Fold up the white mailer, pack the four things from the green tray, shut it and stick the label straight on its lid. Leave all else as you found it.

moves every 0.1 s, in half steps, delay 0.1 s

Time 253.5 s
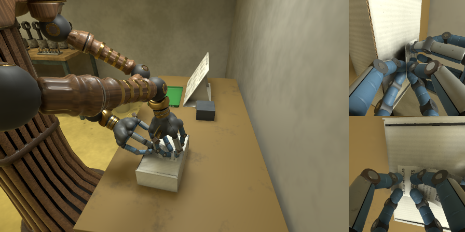C534 R496638392521598496448515584028t500475679i523500678m500523678r475500679e430533313 L476636395585550481550439561004t500511679i513500678m501488678r488499680e447598508

L497496497t500502500i502500500m499498500r498500500
Ri509502504m501509504 Lt500505500i505500500m500496500r495500500
Ri509502504m501509504 L490498503i506500500m500496500r496500499
Rm501509504 L483496505i506500500
Ri509501504m500509504 L481494506i504500500m499498501
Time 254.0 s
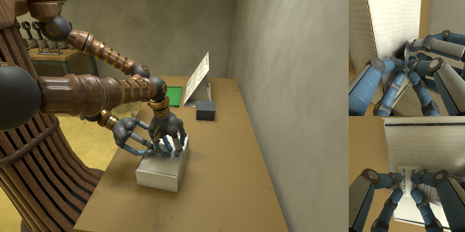C534 R496638392521598496448515584029t500475679i524501678m501524679r475500679e430533312 L475636395584550481550439561013t500516679i518499679m501484678r484499679e447598507

L478492507t500501500r499501500
Ri508498503m499508503 L476492506i498500498
Ri507497503 L472490507i495500497m500501500
Ri506496503m497505502 L463486508i494501497
Ri506495503 L458486510i495500499
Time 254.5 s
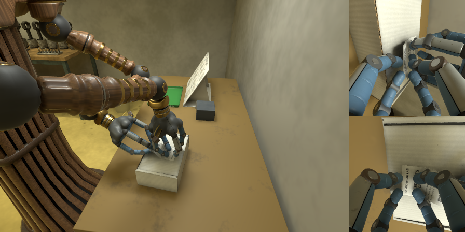C534 R496638393520598496448514584032t500475679i527504679m503527679r475500679e430533312 L470634396584550480550439561017t500518679i523500679m500481679r482500679e446599507

Ri505494503m497504502 L448492513
Rm496504502 L437496515i498500501
Ri505493503 L425498517
L423502518
Ri506494503m497504502 L451502512
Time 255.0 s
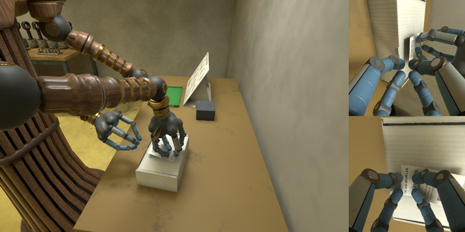C534 R495638393520598496448514584031t500475679i525502679m501526679r475500679e430533313 L454632399584550480550439561016t500518679i518500679m500482679r482500679e444603504

L483500505
hold
Ri506497502m496504502 L500500500
Rm496503502
hold
